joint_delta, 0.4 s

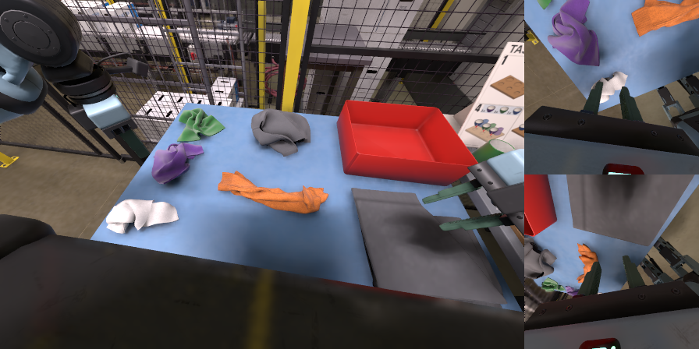R joints 110 83 -70 133 -73 82 -67, 362 -292 202, 7 34 -94, -87 -43 -22, 39. L joints 112 66 -67 120 98 -107 15, 417 320 223, 0 -1 -100, -65 -76 1, 31. Torso joints 405. Base. Head 8 54. Camera 186 11 500, 57 9 -81, 15 -99 0

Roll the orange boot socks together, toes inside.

R499503500499501499496500 L501498500501500499503500 B500526500 E499500
